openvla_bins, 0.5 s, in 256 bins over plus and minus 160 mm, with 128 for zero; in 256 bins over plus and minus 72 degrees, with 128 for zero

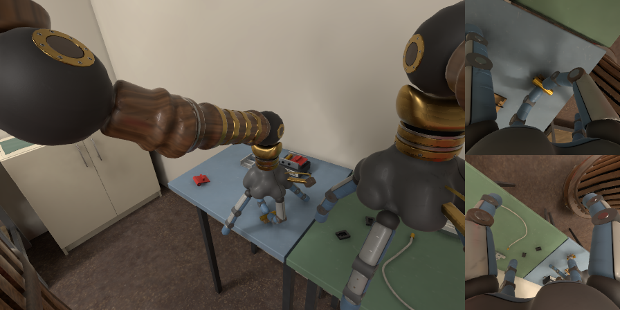R 234 147 359, 9 86 50, -64 -34 69, 195, tips 0 -110 179, 109 0 179, 0 109 179, -109 0 179. L 106 179 701, 10 86 50, 40 43 -81, 7, tips 0 13 163, 136 0 166, 0 -13 164, -136 0 165. Camera 529, -10 -86 -50

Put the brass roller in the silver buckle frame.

128 128 128 128 128 128 255 128 128 128 128 128 128 128 128 128 128 128 128 126 118 124 128 128 128 0 128 128 128 128 128 128 128 128 128 128 128 127
